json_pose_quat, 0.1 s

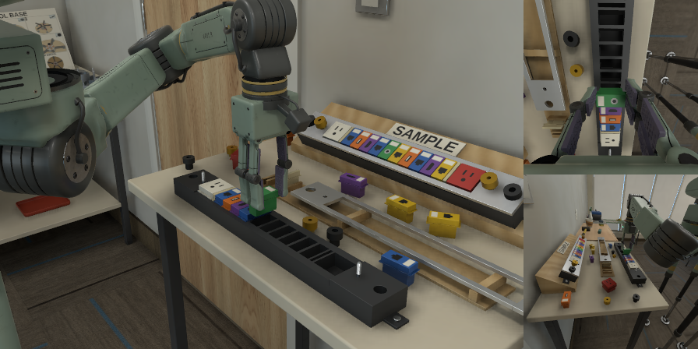R 501 -145 88, 0 0 -100, -100 -1 0, 43. Base. Camera 51 -738 438, 55 73 -40, 80 -61 -2
{"arm": {"position": [0.501, -0.145, 0.088], "rotation": [0.001, -0.709, 0.705, -0.001], "gripper": 0.043}, "base": [0.000, 0.000, 0.000]}

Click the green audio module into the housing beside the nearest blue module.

{"arm": {"position": [0.501, -0.145, 0.085], "rotation": [0.000, -0.708, 0.707, 0.000], "gripper": 0.034}}
